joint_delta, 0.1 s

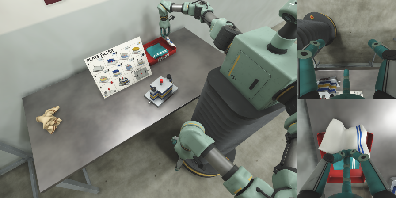R joints 107 111 -109 64 -134 107 27, 92 -794 136, -12 -2 -99, 28 96 -6, 0, tips 0 -5 147, 5 3 147, -11 7 147. L joints 89 36 -93 111 -125 105 82, 454 142 180, 0 0 -100, 78 63 0, 119, tips 0 68 147, 58 -34 147, -58 -34 147. Torso joints 464. Base. Camera 640 274 913, -18 -54 -82, -93 38 -5

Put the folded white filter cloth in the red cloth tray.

R535457417494506480555550t500533474i462478460m539477463 L498500499500499499501501t500500500i500500500m500500500 T501 B500500500
